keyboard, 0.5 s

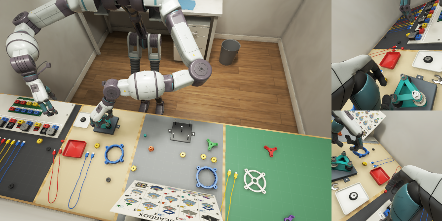R -686 810 548, -1 100 1, 30 1 -95, 84, tips 21 6 153, 30 110 154, 6 110 155. L -394 878 465, -2 100 -1, 73 2 69, 13, tips 24 -34 133, 26 -81 135, 9 -55 93. Base. Camera 984, -4 85 52, 100 4 0

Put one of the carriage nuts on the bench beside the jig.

R> x1 L> f12 w1 i1 e2 l1 x2 thumb 0 -2 0 index 1 -1 0
